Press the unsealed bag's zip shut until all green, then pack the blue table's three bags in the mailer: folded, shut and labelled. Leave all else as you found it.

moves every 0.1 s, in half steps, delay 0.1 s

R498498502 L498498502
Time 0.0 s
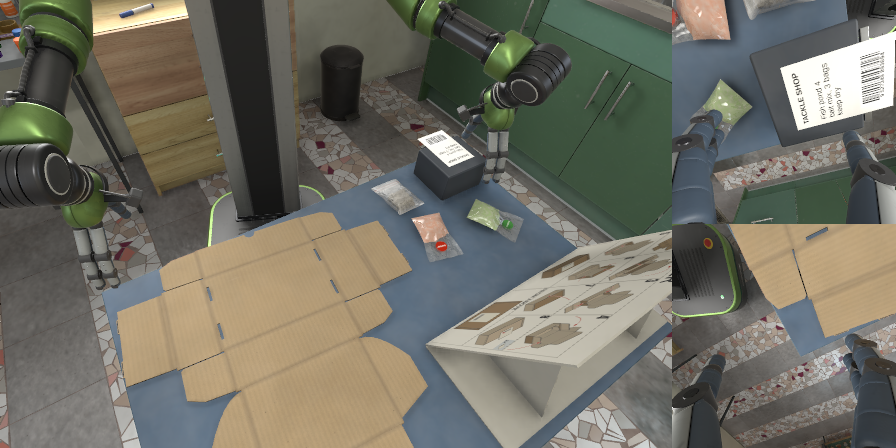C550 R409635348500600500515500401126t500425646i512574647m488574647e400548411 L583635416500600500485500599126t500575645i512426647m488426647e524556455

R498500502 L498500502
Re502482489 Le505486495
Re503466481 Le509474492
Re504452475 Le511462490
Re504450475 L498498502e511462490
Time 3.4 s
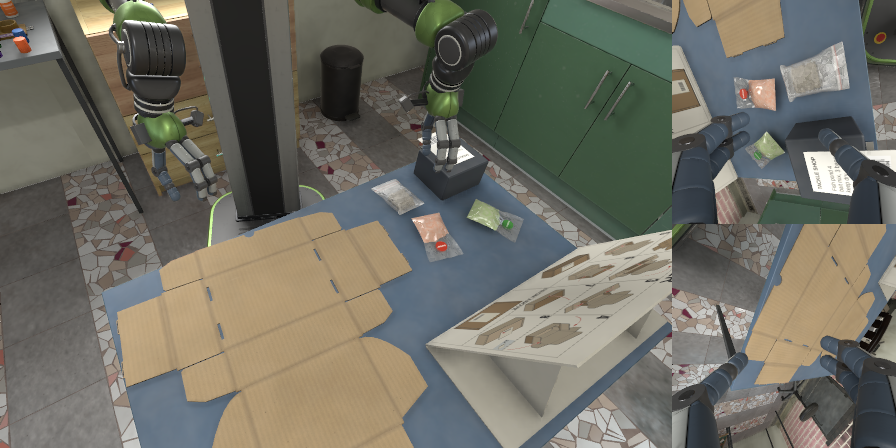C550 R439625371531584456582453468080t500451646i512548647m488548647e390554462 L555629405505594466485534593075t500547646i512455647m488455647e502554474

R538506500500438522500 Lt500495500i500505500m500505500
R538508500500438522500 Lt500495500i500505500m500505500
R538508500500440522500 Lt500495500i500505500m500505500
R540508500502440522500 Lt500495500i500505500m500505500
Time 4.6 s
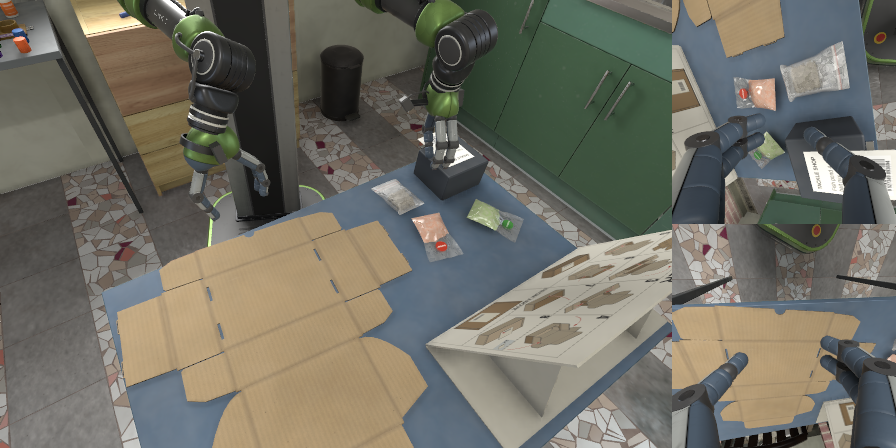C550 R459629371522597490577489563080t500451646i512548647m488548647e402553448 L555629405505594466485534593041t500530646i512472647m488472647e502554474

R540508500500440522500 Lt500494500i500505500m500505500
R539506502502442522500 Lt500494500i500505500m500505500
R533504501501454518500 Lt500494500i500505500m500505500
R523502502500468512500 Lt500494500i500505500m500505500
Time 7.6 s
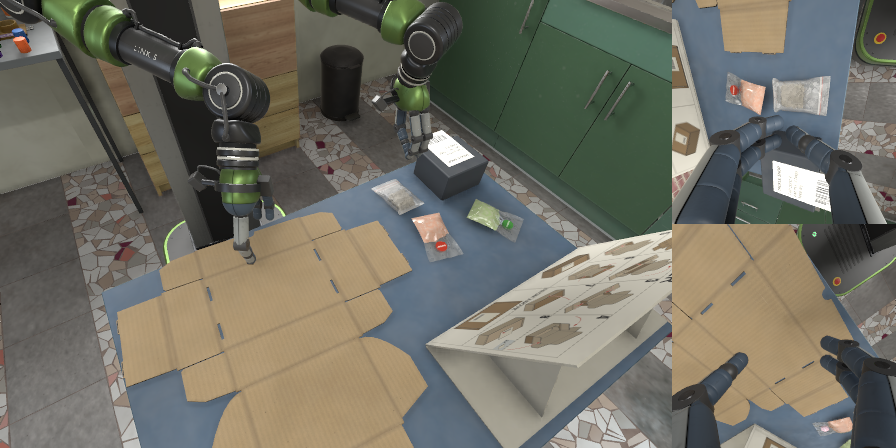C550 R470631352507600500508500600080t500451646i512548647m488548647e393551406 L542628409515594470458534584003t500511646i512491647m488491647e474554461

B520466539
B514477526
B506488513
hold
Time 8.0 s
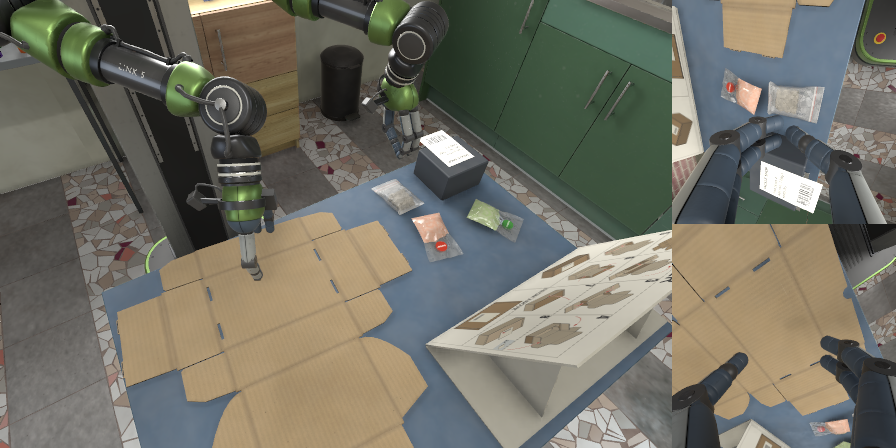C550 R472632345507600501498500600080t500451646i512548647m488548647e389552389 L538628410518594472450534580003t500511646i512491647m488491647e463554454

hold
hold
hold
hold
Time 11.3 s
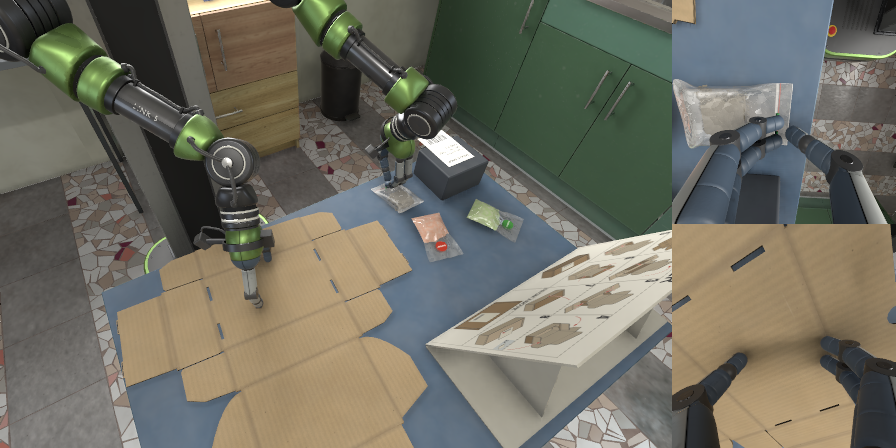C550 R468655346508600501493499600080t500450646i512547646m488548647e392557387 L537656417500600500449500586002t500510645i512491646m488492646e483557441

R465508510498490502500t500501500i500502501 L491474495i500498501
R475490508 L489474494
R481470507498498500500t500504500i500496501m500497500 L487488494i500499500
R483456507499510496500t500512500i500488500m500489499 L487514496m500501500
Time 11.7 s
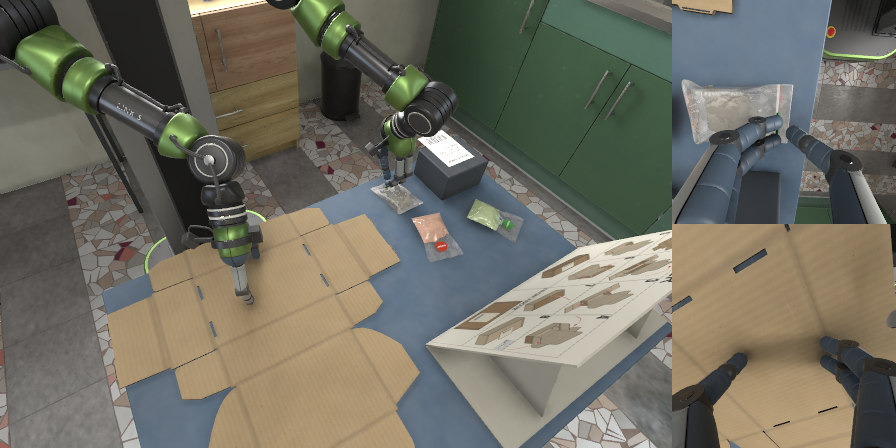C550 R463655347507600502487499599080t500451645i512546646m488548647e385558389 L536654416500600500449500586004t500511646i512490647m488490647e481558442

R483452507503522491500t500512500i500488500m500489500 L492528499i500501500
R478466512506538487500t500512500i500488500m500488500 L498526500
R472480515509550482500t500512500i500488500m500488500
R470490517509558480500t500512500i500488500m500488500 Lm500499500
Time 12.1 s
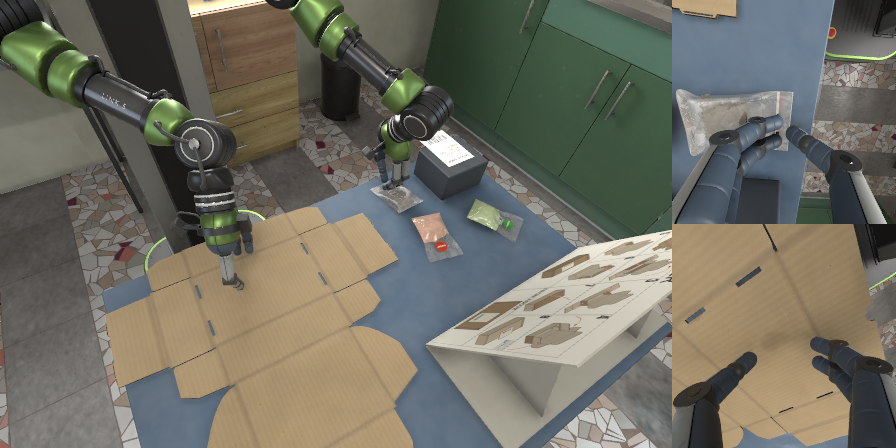C550 R460648349511599502497498600057t500463646i512535647m488537647e378559391 L535656415500600500449500586003t500511645i512491646m488491646e481557441

R470494517511562480500t500512500i500487500m500488500 L498508500i500499500
R470494517511562480500i500497500 L494490499
R471492519511562480500t500513496i500489497m500490497 L491474497i500498501m500498501
R469492519509562480500t500503500i500496500m500497500 L489474496
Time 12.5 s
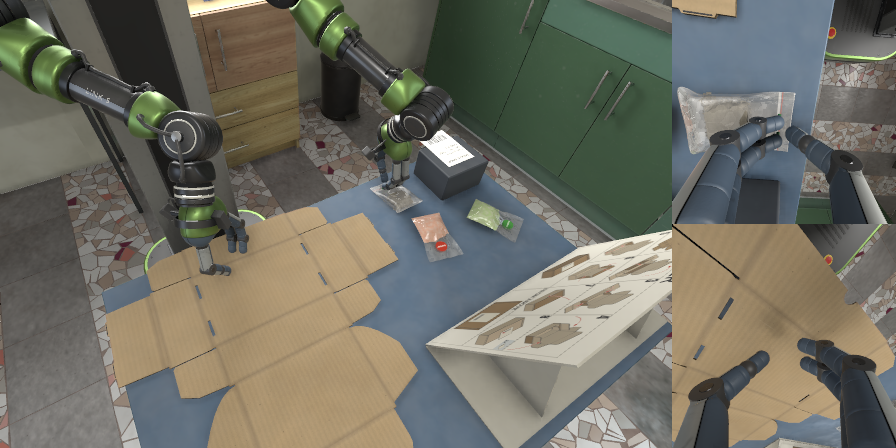C550 R456647351523597502530491595030t500476646i512522647m488524647e372560394 L535656415500600500449500586002t500510645i512491646m488491646e481557441

R467492520509560480500t500507498i500494499m500495499 L487490496m500499500
R465494520511560480500t500516494i500487496m500486496 L489516498i500501500
R467494520511560478500t500501500i500498500m500499500 L494530499i500501500m500501500
R469494519511562480500t500494503i500503502m500502502 L498526500
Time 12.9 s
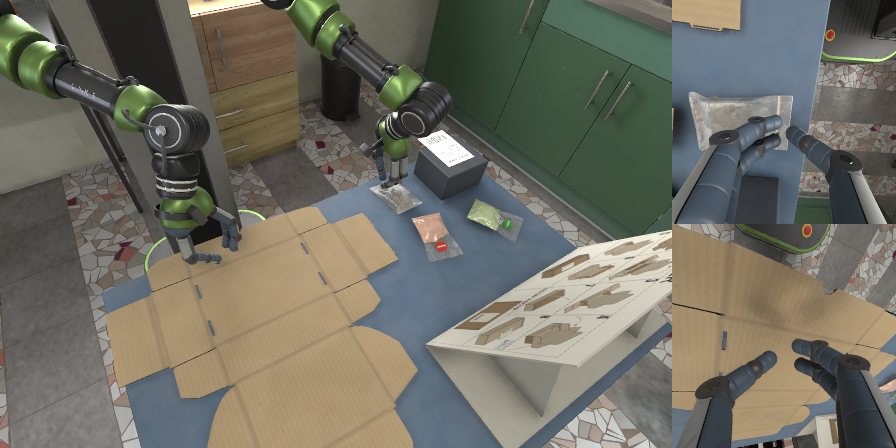C550 R451646354534594497560481578011t500487643i512515645m488516645e365560396 L533654415500600500449500586004t500511646i512490647m488490647e479558442

R471494519511562480500i500507503m500506503
R471494519511562480500 Li500499500
R471494519511560480500i500502500 L498508500
R471494519509560480500 L494490499m500499501
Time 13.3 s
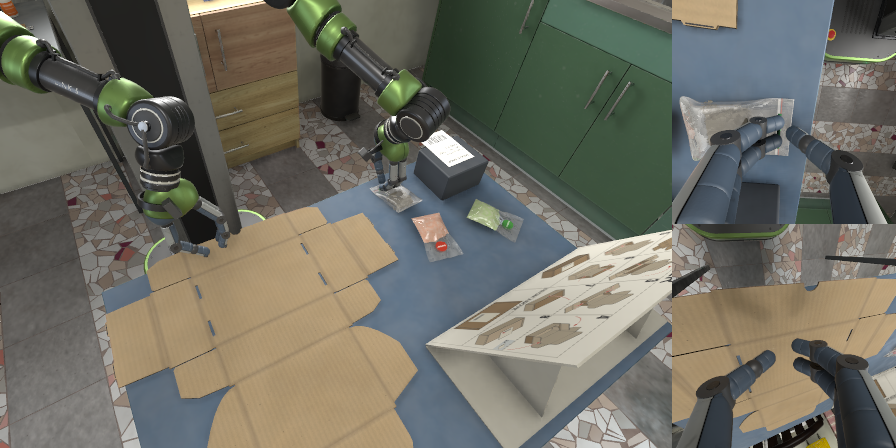C550 R446645357543589488580468550019t500482646i512517647m488517647e359559398 L533656414500600500449500586002t500511645i512492646m488491646e481557441

R471494519509560480500 L491474497i500498501
R471494519511562478500 L487476496m500498501
R469494521511562478500 L489490496i500499500m500499500
R469494521511562478500 L489516498m500500499
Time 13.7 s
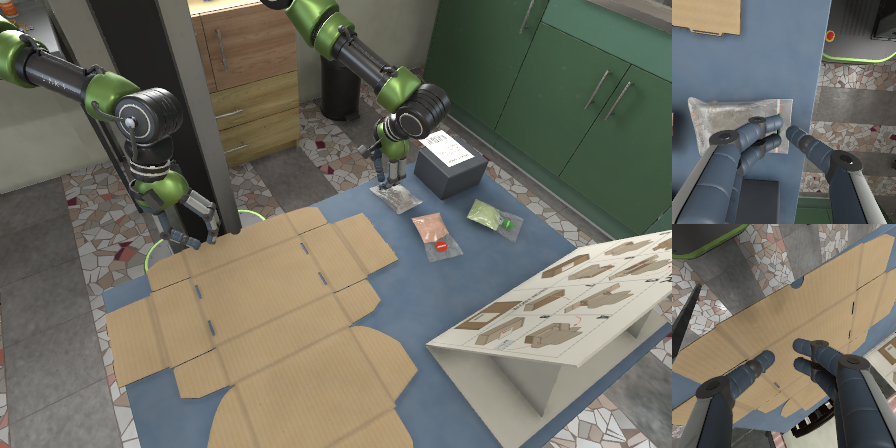C550 R441644360547585477588456518020t500481646i512518647m488517647e353558400 L533653414500600500449500586004t500511646i512490647m488490647e478558442

R469494521511560480500 L494530499i500501500
R471494519511560480500 L498526500
R471494519511560480500 L500514500
R471494519511562478500
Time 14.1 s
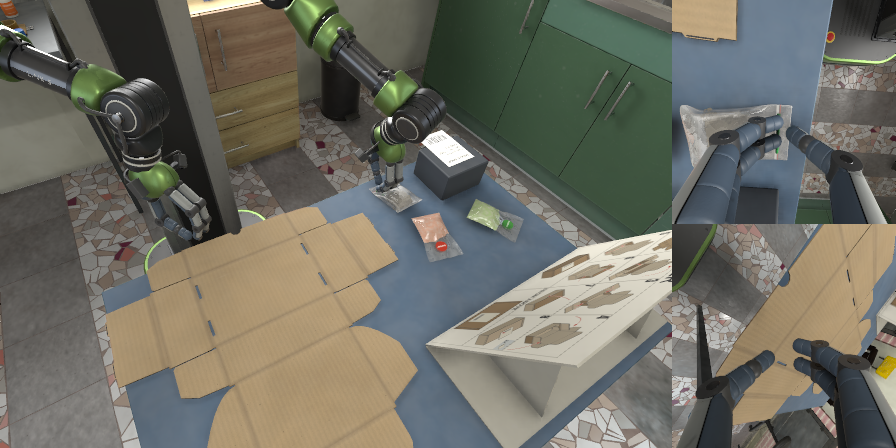C550 R436642363547581465582445484020t500481646i512518647m488517647e347557401 L531656413500600500449500586003t500511645i512491646m488491646e479558441

R473494519511562478500 L498508500m500500501
R473494519511562480500 L496490499i500499501
R475494518509560480500 L493474497i500498501m500499501
R477494518507552483500 L489476496
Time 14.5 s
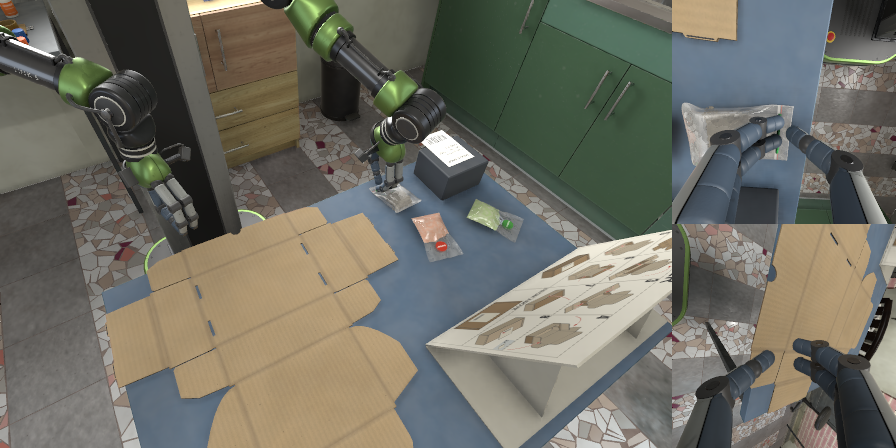C550 R431641366542578453563438453020t500481646i512518647m488517647e341555401 L531656413500600500449500586003t500511645i512491646m488491646e479558441

R480494515506540485500 L489490494i500499500
R485496510505524491500 L489516498
R493498505503512495500 L494530499
L498526500i500501500
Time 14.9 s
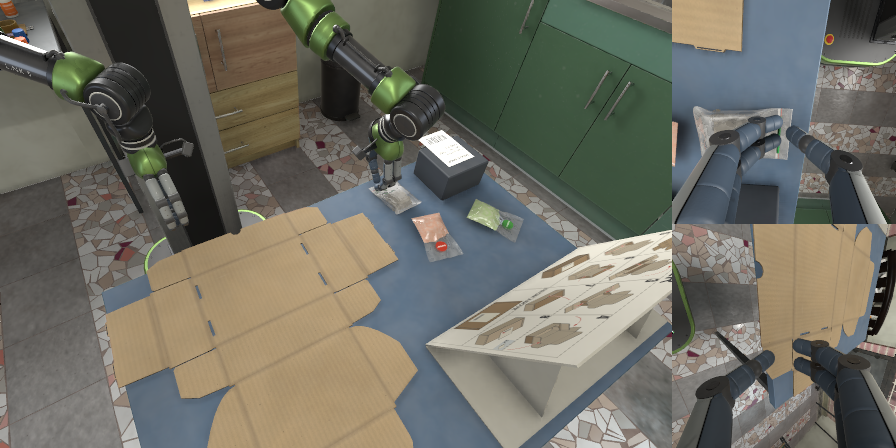C550 R428641368536576446543436437020t500481646i512518647m488517647e337554400 L530654412500600500449500586004t500511646i512490647m488490647e477558442

R500500500
L498512502
L500508502i500499500
L500486502498500498500
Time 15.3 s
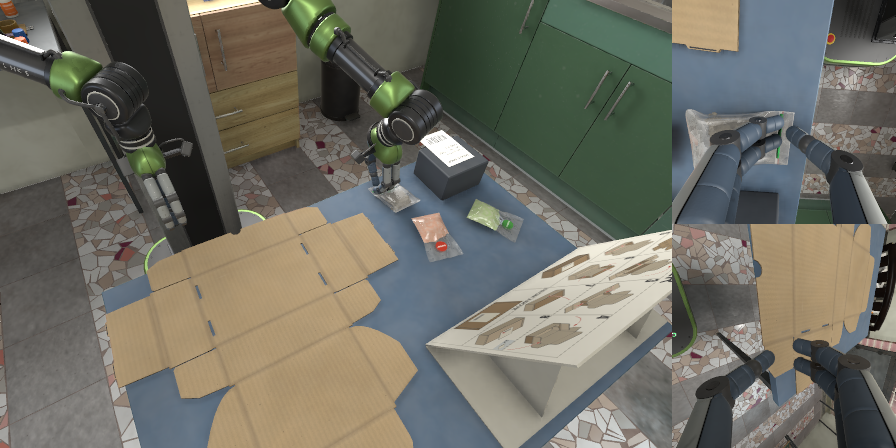C550 R427640368535577446542436436020t500481646i512518647m488517647e336554400 L530656412500600500449500586003t500511645i512491646m488491646e478558441

L506460501495500497500
L518434497486500490500
L527422494475500486500
L535420492466500479500
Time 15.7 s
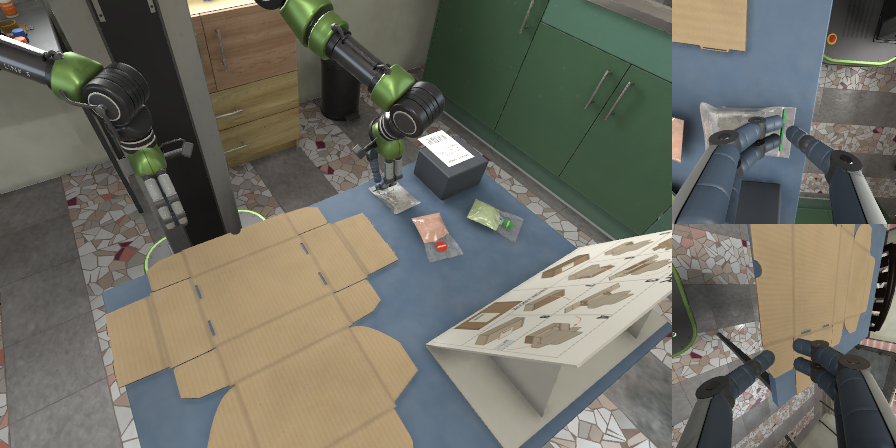C550 R428641368535577446542436436020t500481646i512518647m488517647e336554400 L531651412502600497449503586004t500511646i512490646m488490647e475559444

L539424492462500478500
L537436492466500479500
L531452493473500484500
L519472495482500491500
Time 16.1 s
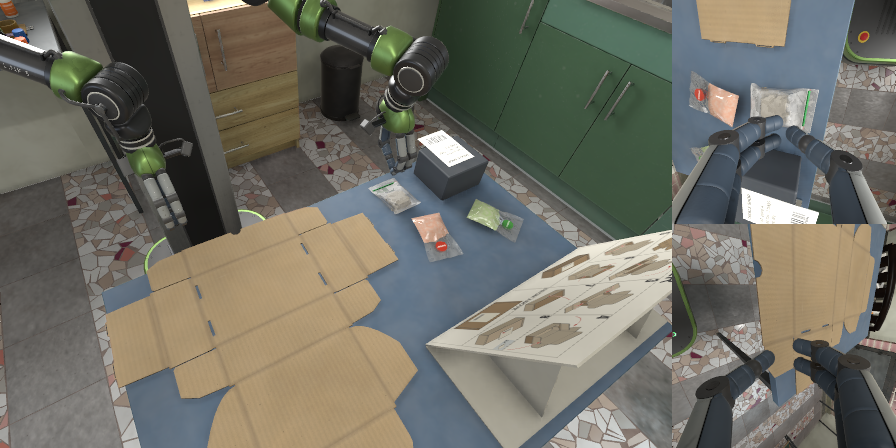C550 R427640368535577446542436436020t500481646i512518647m488517647e336554400 L537638410513597478451526583004t500511646i512490646m488490647e467560451

hold
hold
hold
hold
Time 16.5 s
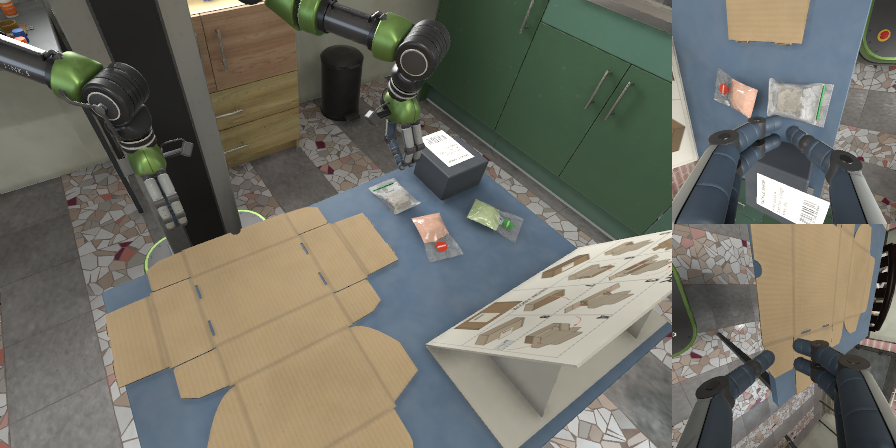C550 R427641368535577446542436436020t500481646i512518647m488517647e336554400 L540635409517594470452534581004t500511646i512490646m488490647e465560452

L498498502
hold
hold
hold
L494524511513500508500
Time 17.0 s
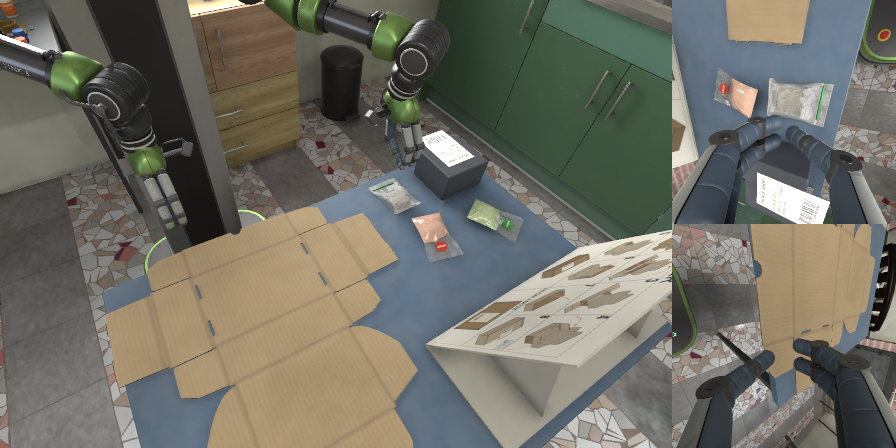C550 R427641368535577446542436436020t500481646i512518647m488517647e336554400 L540635409517594470452534581004t500511646i512490646m488490647e465560452

L488548524527500516500
L483568533538500522500
L484574537540500522500
L485574533535500519500
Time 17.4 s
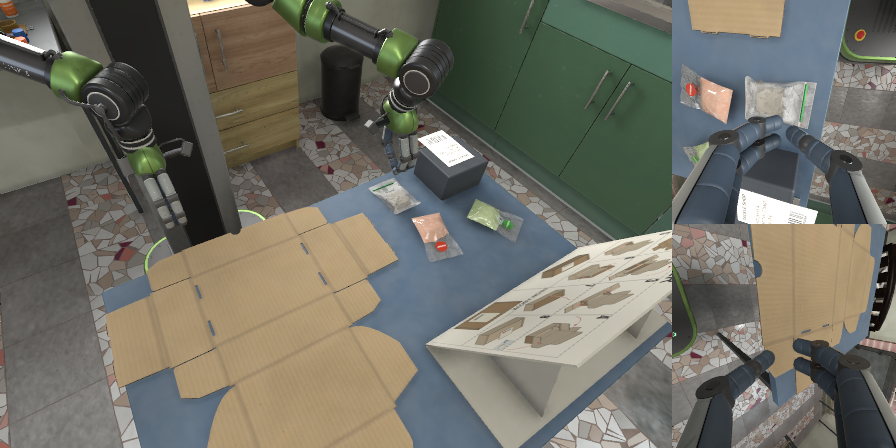C550 R427641368535577446542436436020t500481646i512518647m488517647e336554400 L538643413509598484450518585004t500511646i512490646m488490647e470560449

L488570526527500516500
L490560516516500510500
L493548509
L496530503
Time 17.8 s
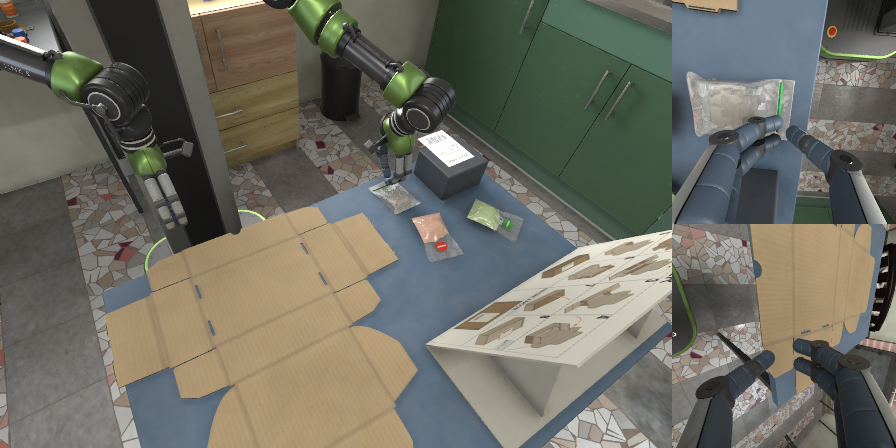C550 R428641368535577446542436436020t500481646i512518647m488517647e336554400 L536655417500600499449501586004t500511646i512490646m488490647e480558443

hold
L496512503500500500500
L498508502
L498484500498500500500i500500501
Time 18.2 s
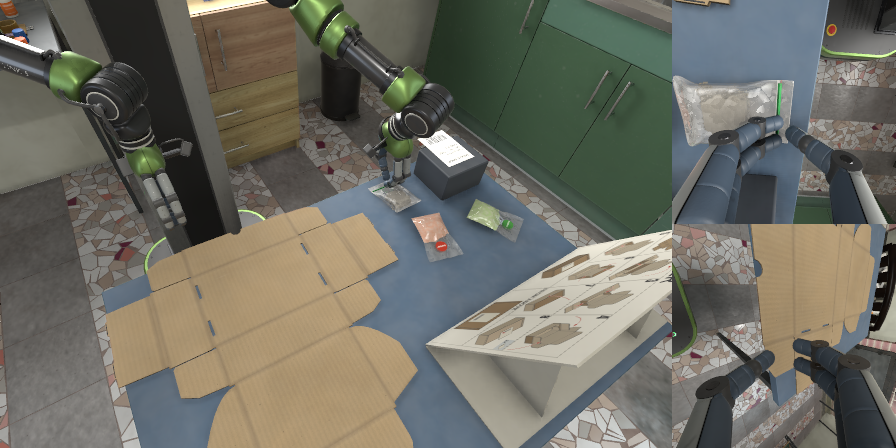C550 R427641368535577446542436436020t500481646i512518647m488517647e336554400 L536656417501600500449500586002t500510645i512491646m488491646e482557441

L500458498496500499500
L504434489485500492500
L505422483475500486500
L506420477464500479500
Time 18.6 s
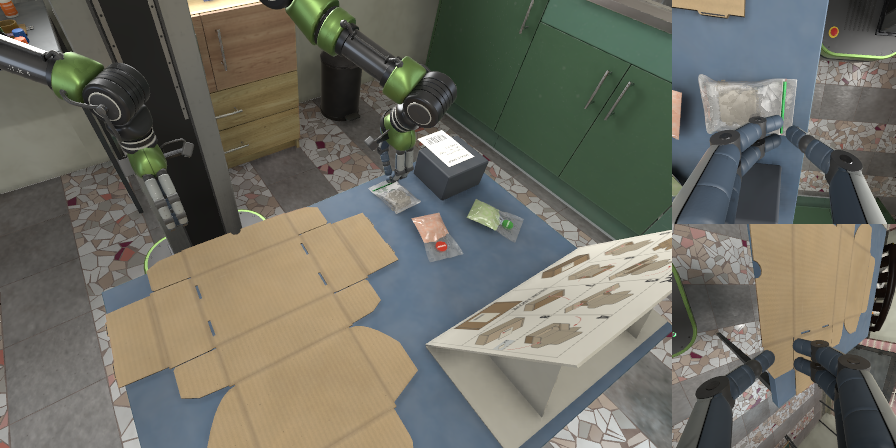C550 R428641368535577446542436436020t500481646i512518647m488517647e336554400 L537649416502600495449505586003t500511646i512491647m488490647e478558444

L510424472462500478500
L510436474466500479500
L509452478473500484500
L506472489
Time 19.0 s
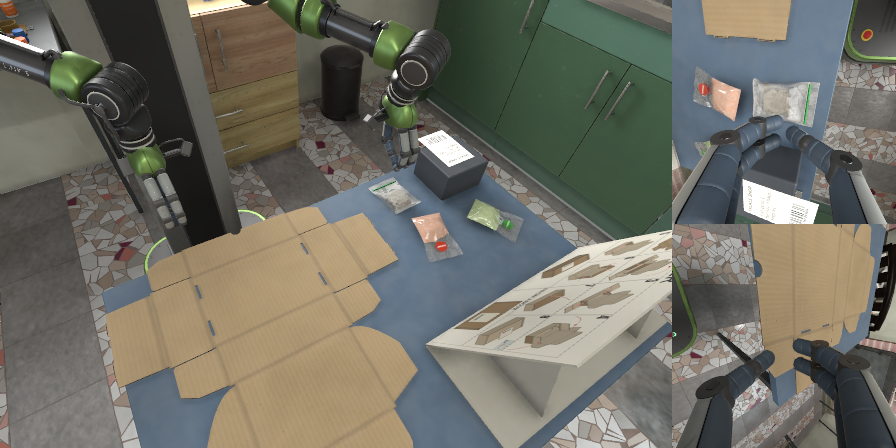C550 R427640368535577446542436436020t500481646i512518647m488517647e336554400 L539637411514596476451528583003t500511646i512491647m488490647e467560451

L503486495491500495500
hold
hold
hold
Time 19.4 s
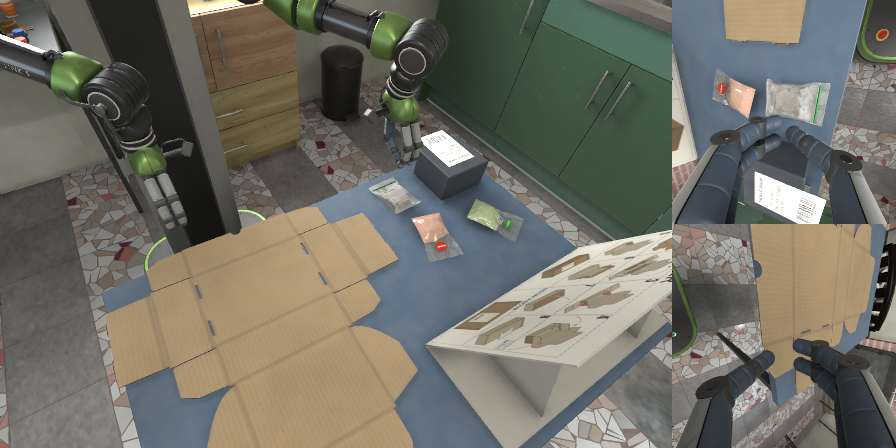C550 R427641368535577446542436436020t500481646i512518647m488517647e336554400 L540635410517594470452534581003t500511646i512491647m488490647e464560453

L498500500
R500510502e502510500 L498510500e500510500
R500524500e502524500 L498524500e500524500
R500538500e500538500 L498536500e500538500
R498538500e500540500 L498538500e500540500
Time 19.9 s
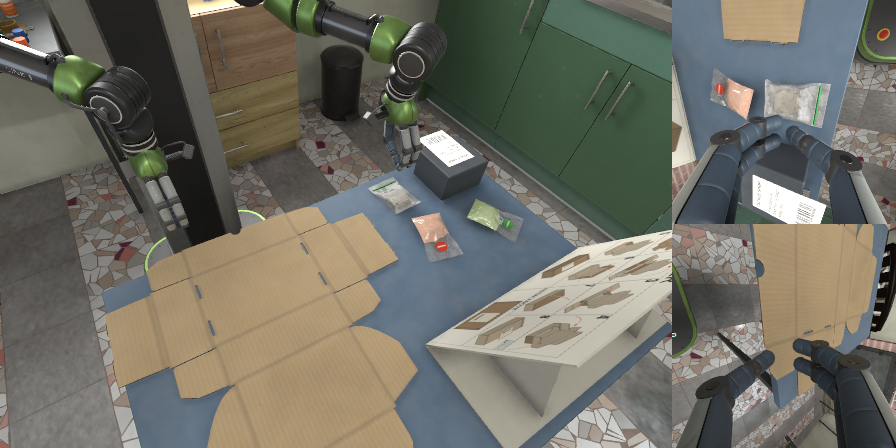C550 R428643368535577446542436436020t500481646i512518647m488517647e337555400 L539637410517594470452534581003t500511646i512491647m488490647e464561453

R498526502e498530500 L498526502e500530500
R498512502
L500502502
hold
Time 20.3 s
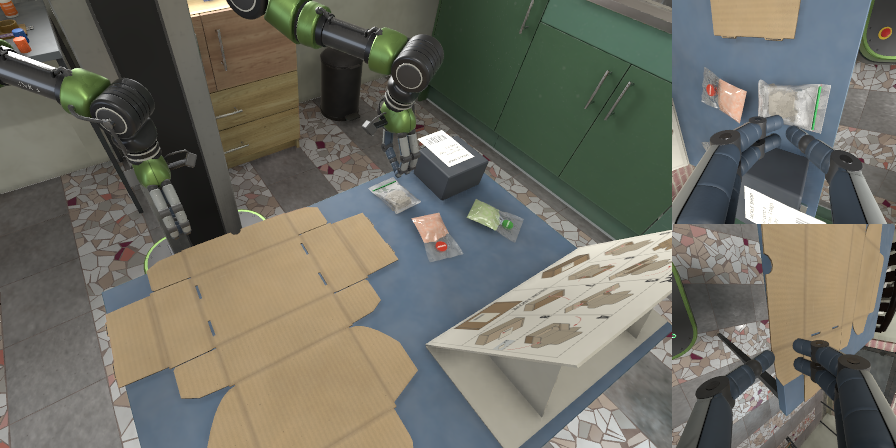C550 R428647368535577446542436436020t500481646i512518647m488517647e336561400 L539641410517594470452534581003t500511646i512491647m488490647e464567453

hold
L478488477503530495500t500505500i500494500m500495500
L456476454506560489500t500514500i500486500m500486500
L439468435510586484500t500521500i500478500m500479500
L434464430512592484500t500526500i500474500m500474500
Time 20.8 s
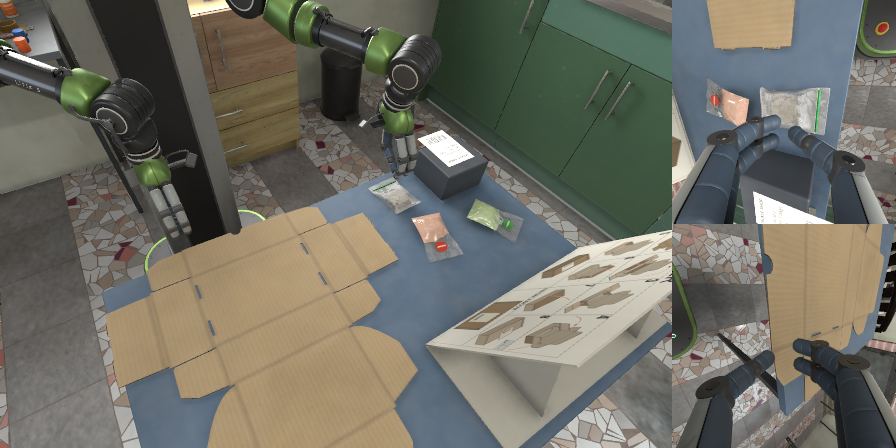C550 R428647368535577446542436436020t500481646i512518647m488517647e336561400 L537640407515594470464534587013t500516646i512486647m488486647e462567453

L434464428512594484500t500527500i500472500m500472500
L436464427512594484500t500523499i500476499m500476499
L436466429512594484500
L438468427510594486500
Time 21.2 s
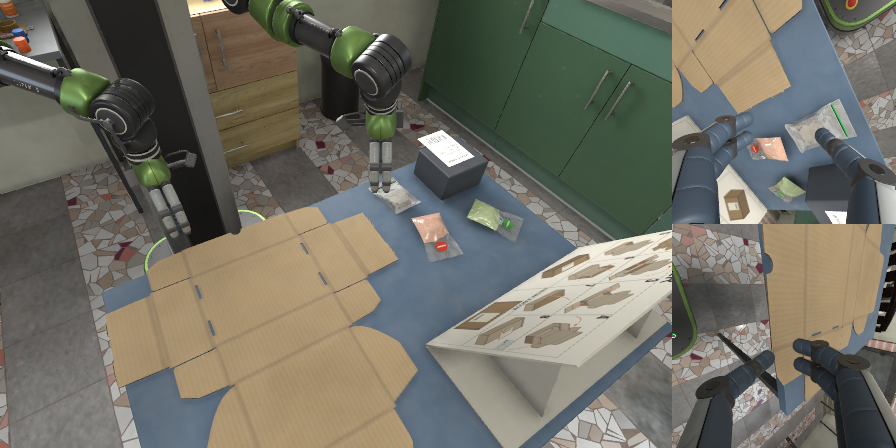C550 R427647368535577446542436436020t500481646i512518647m488517647e336561400 L526634395508595470518528594075t500547646i512455647m488455647e459567457

L437474423510592486500t500503500m500497500
L438482419510592486500
L441490410510592486500
L442500406508594487500
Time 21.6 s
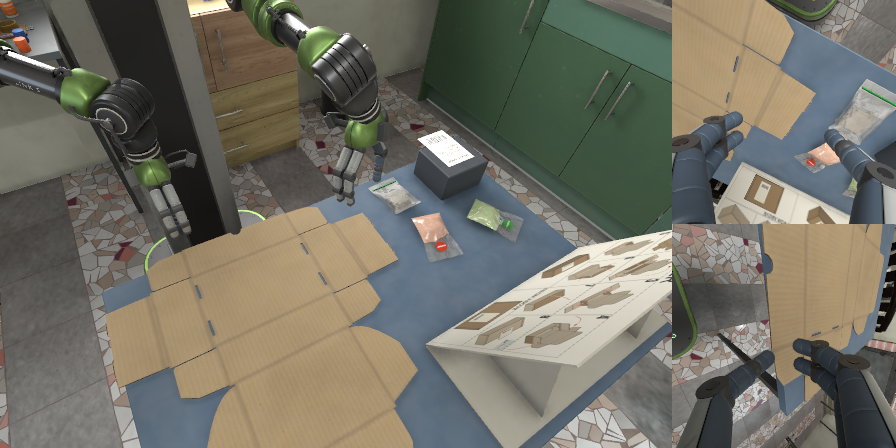C550 R427647368535577446542436436020t500481646i512518647m488517647e336561400 L515630382501597474567519572090t500554645i512447646m488447647e460567458

L445510399508594489500
L447520395508594489500
L448524391508594489500
L448526391506594489500
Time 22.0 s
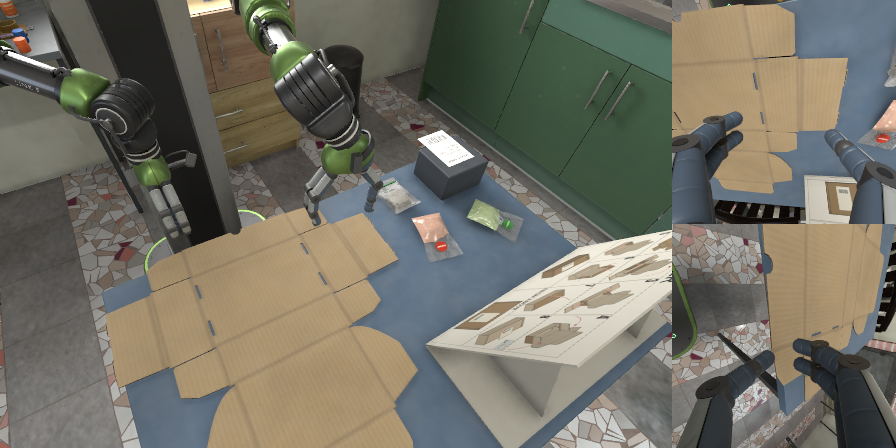C550 R427647368535577446542436436020t500481646i512518647m488517647e336561400 L506631365495598482596510527090t500554645i512447646m488447647e463567452

L450526391506594489500
L450528393506592489500
L453536400506584489500
L458550414505574491500
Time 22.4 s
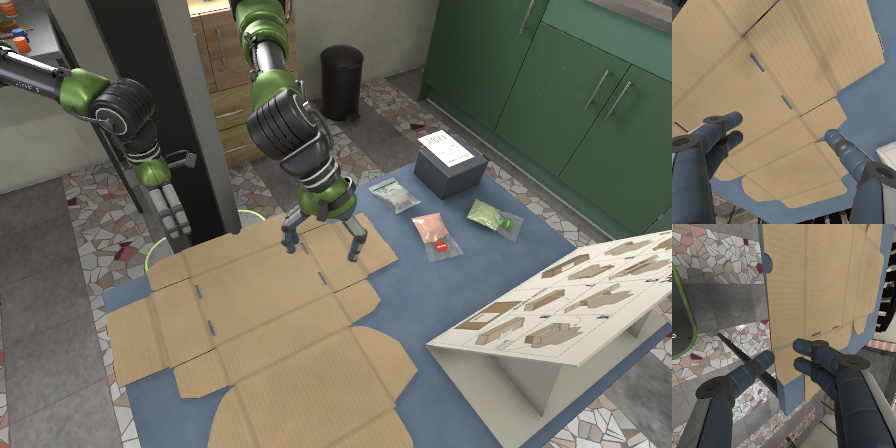C550 R427647368535577446542436436020t500481646i512518647m488517647e336561400 L497636347494599490596503473090t500554645i512447646m488447647e465566440

L472578442503550493500
L485598470502528498500
L494594491
L498572500
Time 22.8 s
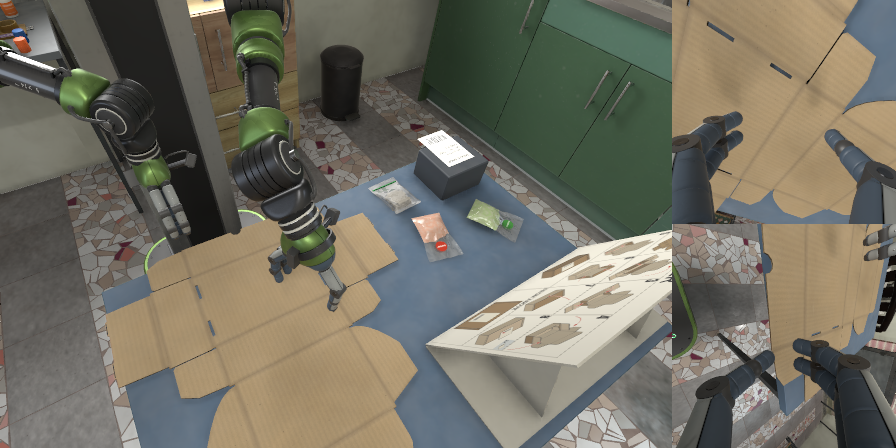C550 R427647368535577446542436436020t500481646i512518647m488517647e336561400 L492647334496600495581500442090t500554645i512447646m488447647e467563428

L497542505498498500500
L495522507498496500500
L485514510498490500500
L480514515498484500500
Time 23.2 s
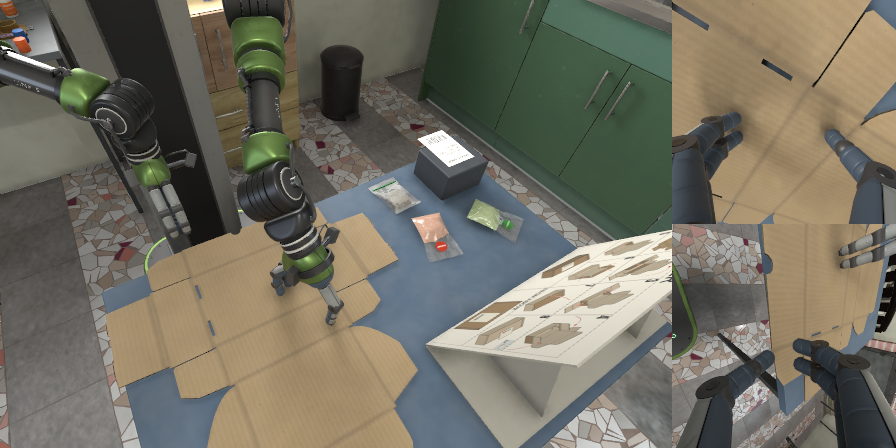C550 R427647368535577446542436436020t500481646i512518647m488517647e336561400 L492655334496600495581501441091t500555645i512447645m488447647e467562424

L475514518498480498500i500499502
L473514519498480498500
L475514518498480498500t500498501
R500500500 L476514516498484498500t500498501i500492502
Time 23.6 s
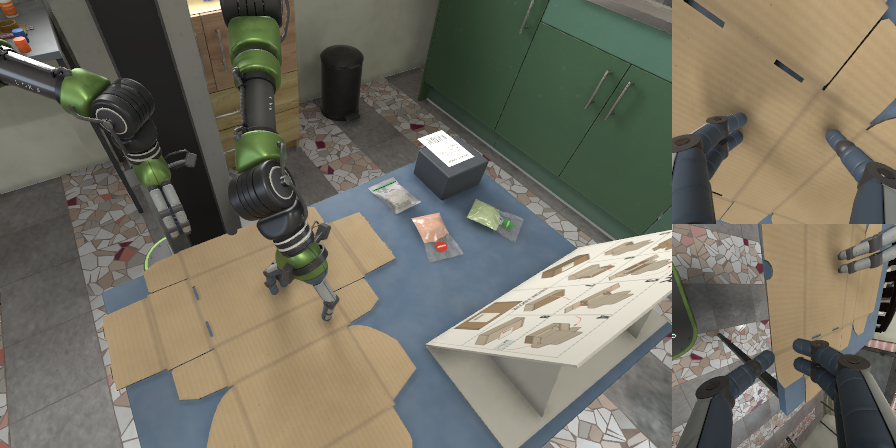C550 R427647368535577446542436436020t500481646i512518647m488517647e337561400 L489655336496600495585501448088t500555645i512453645m488447647e466562425

R505512505500502500500 Li500490502
R511522508500504500500 L493514509498498498500i500487502
R511522508 L503516506498506498500t500498500i500484502
L511516502498512498500i500483501
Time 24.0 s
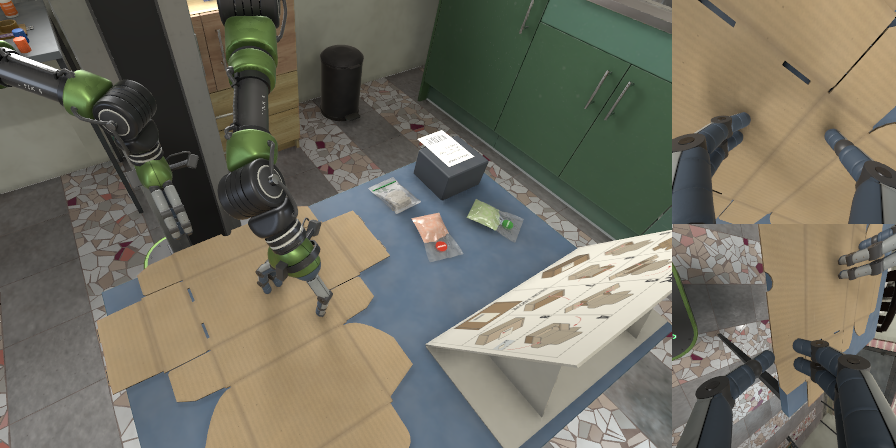C550 R428649369535577446541436435020t500481646i512518647m488517647e338561399 L486655336496600495588501452086t500554646i512456646m488447647e465562425

L511522502498512498500t500500499i500483500
L507526507498508498500i500484500
L502528512497504496500t500502500i500487499
L501530516
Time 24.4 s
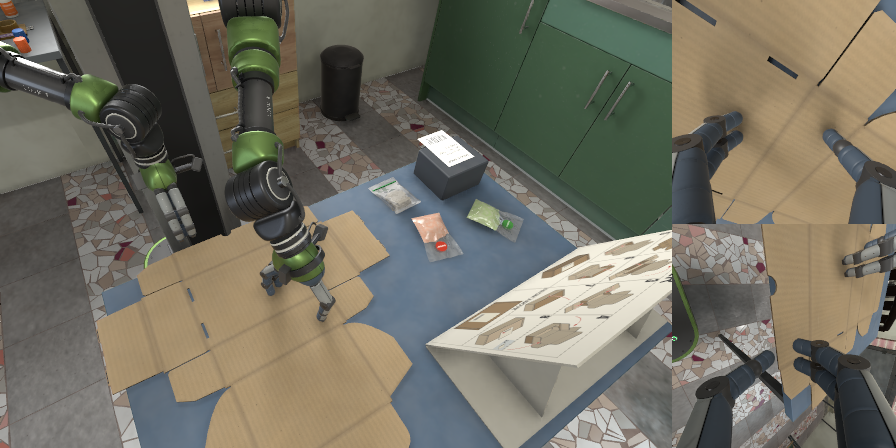C550 R429651369534577446541436435020t500481646i512518647m488517647e339562399 L488655334495600495584502446088t500552645i512446647m488447647e466562424

Lt500503500
hold
Lt500504500i500491500
Lt500505500
Li500492500
Lt500505500
Lt500505500
R502500500 Lt500505500i500493500
R506500499 Lt500506500
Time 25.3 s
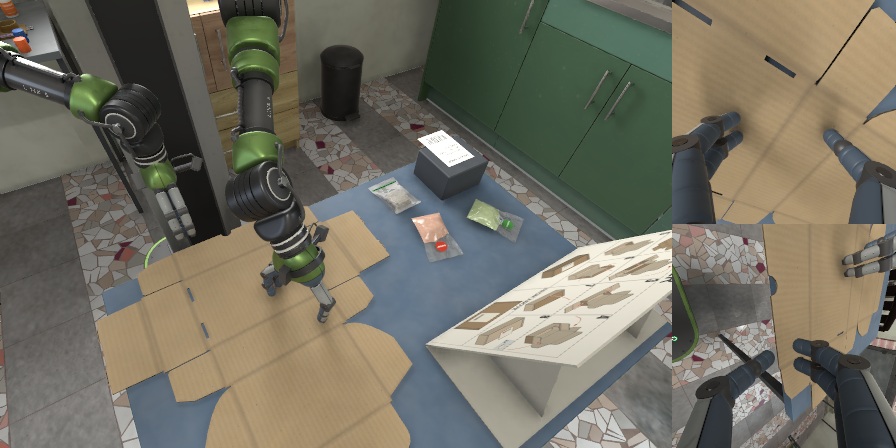C550 R429651369534577446541436435020t500481646i512518647m488517647e339562399 L488655334495600495584501445090t500553645i512445646m488447647e466562423

Li500493501
Li500493501
hold
Li500494501
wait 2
R505522493 Lt500503500
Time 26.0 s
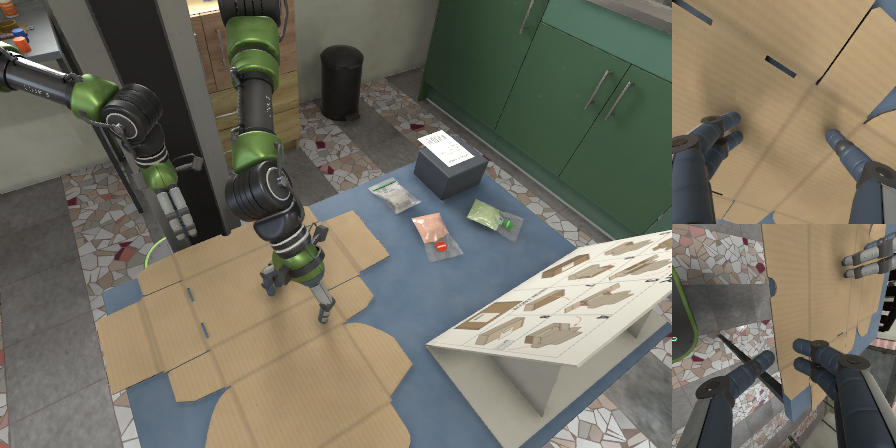C550 R429651369534577446541436435020t500481646i512518647m488517647e339562399 L488655334495600495584501445092t500555646i512446646m488447647e466562424

R510542486498502502500 Li500495502
R517550477
R520538472 Lt500502500
R521518468 Lt500501500i500498501m500501500
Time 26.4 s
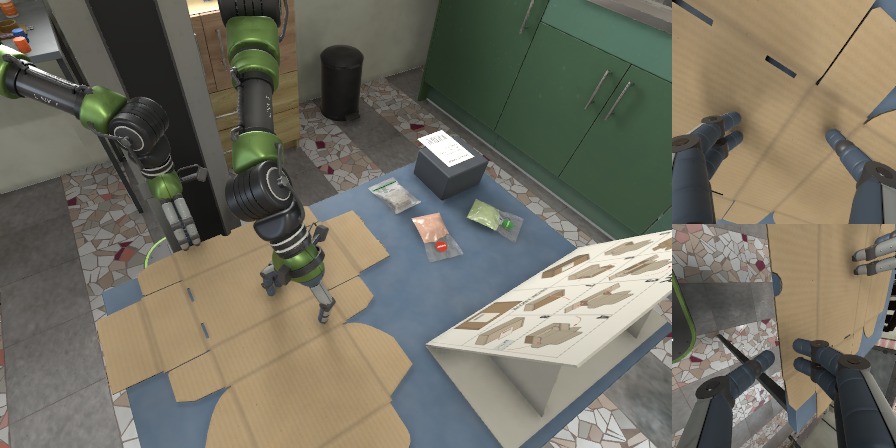C550 R431657367533576445540435435020t500481646i512518647m488517647e343563399 L488655334495600495584501445092t500555646i512446646m488447647e466562423

R520500470 Lt500494500i500505501m500505500
R516478475 Lt500488500i500511500m500510500
R513462480502500500500 Lt500484500i500513501m500510500
R515444479507500503500 Lt500488501i500511502m500504501
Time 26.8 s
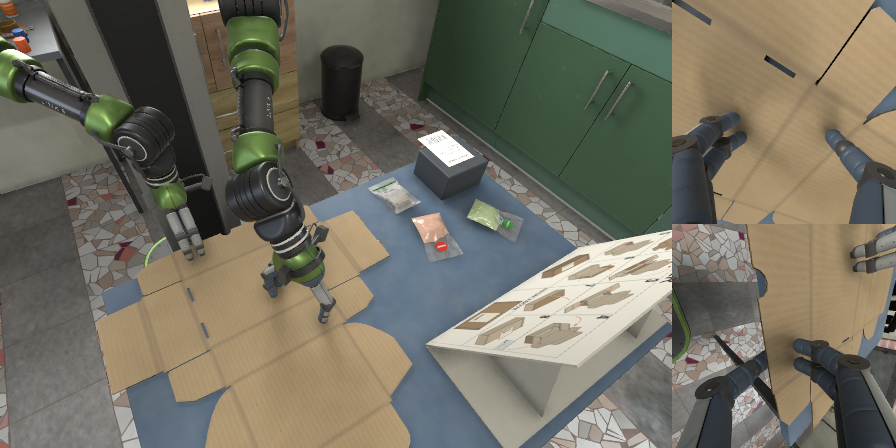C550 R434656362533577445541436435021t500480646i512518647m488517647e348564400 L488655334495600495584501445089t500554645i512445645m488452647e466562424

R518434473509502507500t500502499 Lt500493501i500508502m500501501
R528432461513500508500t500504499 Lt500497501i500506502m500498501
R534438448516500510500t500506498 L503528516t500499500i500504501m500497500
R540450437518500509500t500508498 Lt500500501m500496500
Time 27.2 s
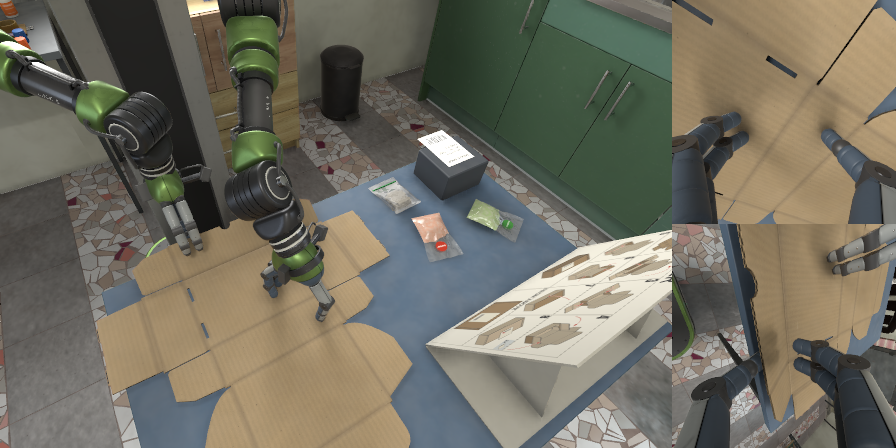C550 R436646358531581450543441431025t500476647i512518647m488517647e349564401 L488655334495600494584501446083t500550645i512446645m488454647e466562424

R545464430516500510500t500509498 Lt500501500i500503501
R547484428511500508500t500509498 Lm500495500
R547500428t500509497 Lt500502500i500502502
R542514434t500509497
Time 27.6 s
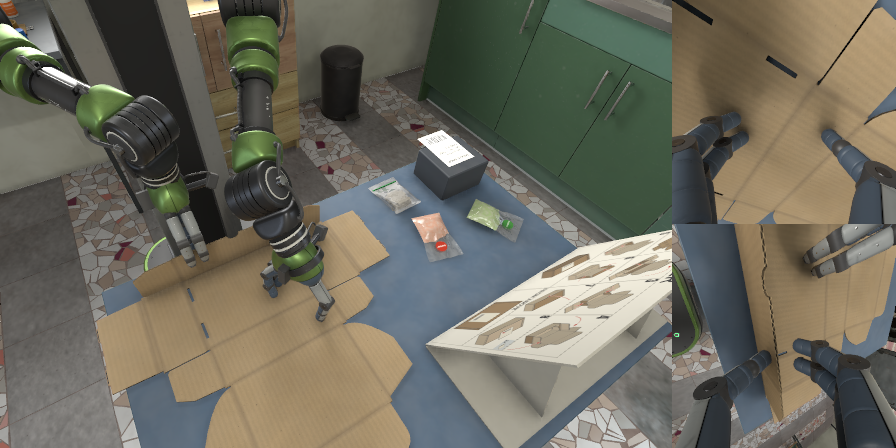C550 R442641348526586457546450427022t500478646i512518647m488518647e360566399 L488655334496600494584500446084t500550645i512446645m488454646e466562424

R535522444
R529526455t500507498 Lm500495500
R523528466
R517520477 Lt500503500
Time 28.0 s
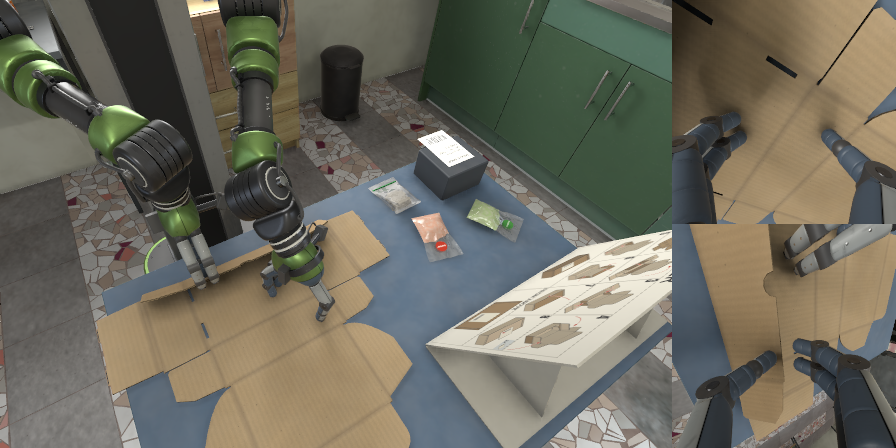C550 R447644339525587458546451426017t500484644i512518647m488518647e370567394 L488655334496600494584501446085t500551645i512447645m488451647e466562424

Rt500502500
Rt500501501
Rt500500502
Rt500499502
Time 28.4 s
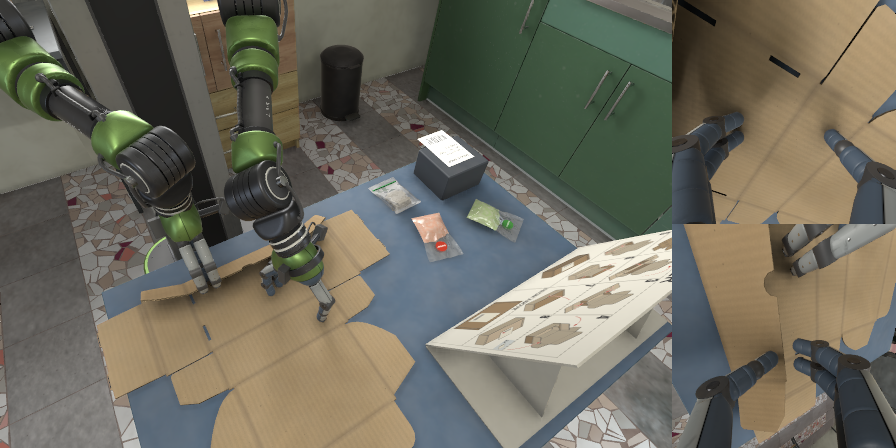C550 R448645338525587458546451426016t500485643i512518647m488518647e372567393 L488655335495600494584501446088t500553645i512449645m488448647e466562423

Rt500498503
Rt500497503
R502498500t500497503
R489476522t500496503
